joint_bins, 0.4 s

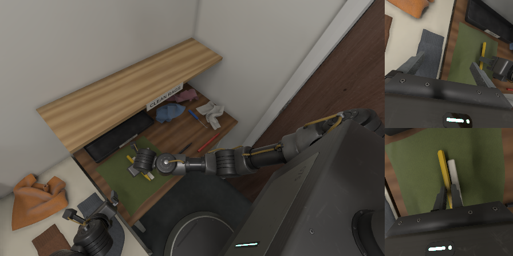R joints 26 -9 -46 68 12 -78 36, 552 29 34, 35 0 -94, -1 -100 0, 13. L joints 23 46 -49 116 -40 -53 107, 493 233 119, 58 -21 -79, 0 -97 26, 110. Torso joints 865. Camera 224 172 868, 30 -49 -82, -73 -67 13

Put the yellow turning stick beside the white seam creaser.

128 128 128 125 128 131 128 0 128 128 128 128 128 128 128 255 128
